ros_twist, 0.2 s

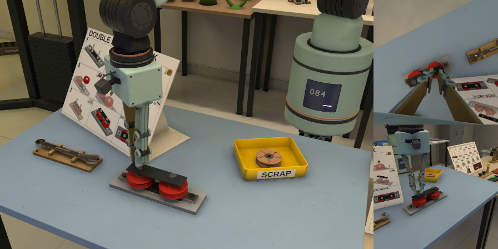R 898 -341 102, 0 0 -100, -54 -84 0, 16. Camera 1529 75 635, -78 -36 -52, -42 91 0

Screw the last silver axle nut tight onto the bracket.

twist: {linear: {x: 0.000, y: 0.000, z: -0.025}, angular: {x: 0.00, y: 0.00, z: 0.00}}
gripper: {position: 0.010}
